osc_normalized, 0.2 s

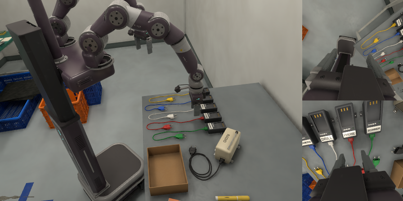R 361 -500 863, 0 1 -100, -63 -78 0, 52. L 407 -77 1071, 0 0 -100, 0 -100 0, 94. Camera -323 -1041 1605, 48 63 -61, 74 -66 -11

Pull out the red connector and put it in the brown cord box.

[0.017, -0.013, -0.051, 0.000, 0.000, 0.000, -0.10, 0.000, 0.000, 0.000, 0.000, 0.000, 0.000, -1.00]
